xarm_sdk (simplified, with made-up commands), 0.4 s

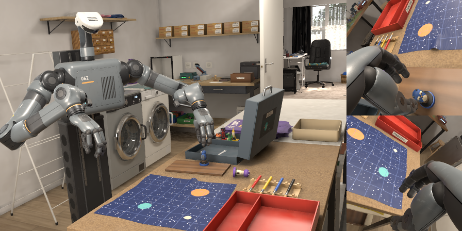R 561 -298 177, 0 -1 -100, 99 16 0, 46, tips 17 15 123, 26 78 125, 6 78 124, -13 40 67. L 591 188 117, 1 1 -100, -94 35 -1, 42, tips 17 -18 124, 26 -76 125, 6 -76 125, -13 -40 66. Base. Camera 1761 -885 546, -77 61 -19, 63 78 -5
right.set_servo_cartesian([561.5, -297.6, 177.3, -179.7, 0.3, 99.3])
right.set_gripper_position(408)
right.move_thumb(16.5, 15.3, 123.2)
right.move_index(26.4, 77.8, 124.7)
right.move_middle(5.6, 78.1, 124.3)
right.move_ring(-13.1, 40.3, 66.7)
left.set_servo_cartesian([591.3, 188.1, 116.8, -179.7, 0.9, -110.2])
left.set_gripper_position(369)
left.move_thumb(16.8, -17.8, 123.9)
left.move_index(26.2, -76.0, 125.0)
left.move_middle(5.6, -75.9, 124.6)
left.move_ring(-13.1, -40.2, 66.2)
base.move(0.0, 0.0, 0.0)

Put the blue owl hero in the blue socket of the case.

right.set_gripper_position(410)
right.move_thumb(16.6, 15.3, 123.2)
right.move_index(26.4, 77.7, 124.7)
right.move_middle(5.6, 78.0, 124.3)
right.move_ring(-13.2, 40.6, 66.0)
left.set_servo_cartesian([593.6, 187.5, 74.8, -179.7, 0.8, -110.2])
left.set_gripper_position(359)
left.move_thumb(16.8, -19.3, 123.9)
left.move_index(26.2, -73.9, 125.0)
left.move_middle(5.6, -74.4, 124.7)
left.move_ring(-13.4, -41.0, 65.5)
